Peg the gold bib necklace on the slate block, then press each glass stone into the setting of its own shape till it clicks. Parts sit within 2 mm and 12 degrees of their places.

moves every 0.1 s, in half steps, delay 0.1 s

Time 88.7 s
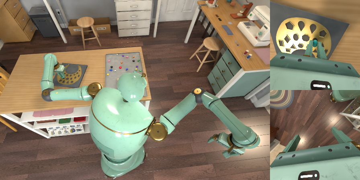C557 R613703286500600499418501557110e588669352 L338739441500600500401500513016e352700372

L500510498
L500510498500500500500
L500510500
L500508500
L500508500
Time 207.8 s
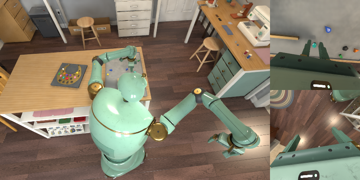C557 R613703286500600499418501557110e588669352 L491739460500600499502501600027e420705454

L529522502502496498500
L512514502
hold
L498500500500500500500
hold
hold
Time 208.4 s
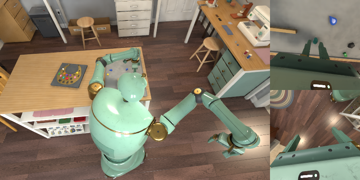C557 R613703286500600499418501557110e588669352 L496743460500600500501500600027e427708454

L498504500
L496512501
L496516501
L498514500
L500510500
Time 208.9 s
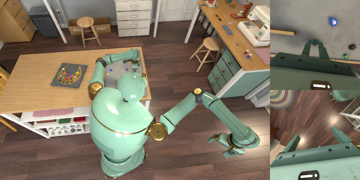C557 R613703286500600499418501557110e588669352 L496746461500600500501500600027e426710454

L500508500
hold
hold
hold
L500498498500500500482
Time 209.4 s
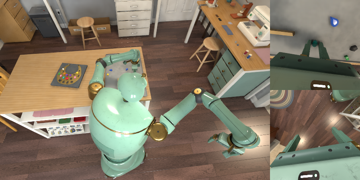C557 R613703286500600499418501557110e588669352 L496747461500600500501500600027e426711454

hold
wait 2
L498496500
L498490500e502500500
L498480498
L500474498
